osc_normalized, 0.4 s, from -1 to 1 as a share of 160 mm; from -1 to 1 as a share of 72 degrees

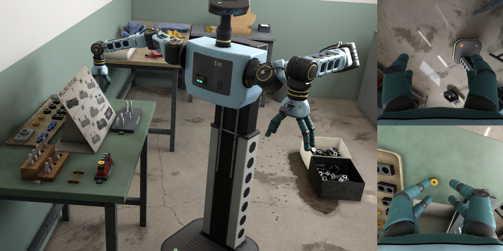R 97 -737 100, 1 2 -100, -78 63 1, 34, tips 19 -25 131, 19 25 131, -19 25 131, -19 -24 131. L 329 471 319, 0 0 -100, 0 -100 0, 112, tips 19 66 131, 19 -66 131, -19 -66 131, -19 66 131. Base. Camera 1428 949 867, -71 -57 -41, -64 76 5

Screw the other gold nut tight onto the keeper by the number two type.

[0.020, -0.043, -0.270, 0.000, 0.000, 0.000, 0.39, 0.000, 0.000, 0.000, 0.000, 0.000, 0.000, 0.000, 0.000, 0.000, 0.000, 0.000, 0.000, 0.000, 0.000, 0.000, 0.000, 0.000, 0.000, -1.00, 0.000, 0.000, 0.000, 0.000, 0.000, 0.000, 0.000, 0.000, 0.000, 0.000, 0.000, 0.000, 0.000, 0.000, 0.000]
